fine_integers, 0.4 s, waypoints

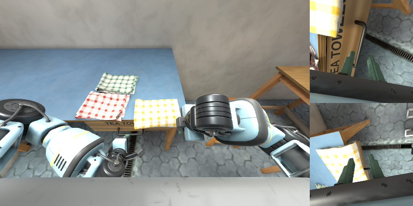R 392 -109 859, 30 9 -95, -95 0 -30, 34. L 378 134 738, 71 0 -70, -70 -1 -71, 32. Base. Head 0 52. Camera 207 0 1252, 62 0 -78, 0 -100 0
39172,-10895,85869,-20389,20010,-2176,3355,37828,13447,73760,-17615,17487,-7377,3170,0,0,0,-14,9020

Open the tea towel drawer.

39176,-10876,85880,-20388,20011,-2177,3355,42410,13394,69583,-17547,17571,-7407,3170,0,-12,0,-34,9001
